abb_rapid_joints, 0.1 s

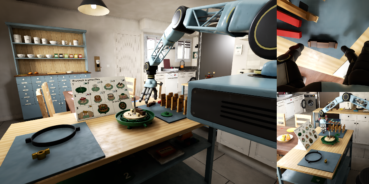R joints 25 68 12 60 -13 54 -121, 880 -294 65, 0 0 -100, -31 95 0, 125, tips 0 -75 176, 30 125 157, 0 73 178, -30 122 159. Torso joints 611. Camera 8 475 360, 79 -58 -19, -59 -81 -2
MoveAbsJ [25.3,67.8,11.6,59.6,-13.2,53.9,-121.2], vmax, fine, tool0;
g_MoveTo 125.0;
Set_thumb [0.0,-75.5,175.6];
Set_index [30.3,125.2,156.5];
Set_middle [0.0,72.8,178.1];
Set_ring [-30.3,122.0,159.4];
Set_torso [610.7];

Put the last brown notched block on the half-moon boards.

MoveAbsJ [25.3,69.2,11.4,59.3,-13.3,52.7,-120.8], vmax, fine, tool0;
g_MoveTo 117.4;
Set_thumb [0.0,-71.5,175.6];
Set_index [30.3,125.1,156.3];
Set_middle [0.0,67.8,178.1];
Set_ring [-30.3,124.5,157.0];
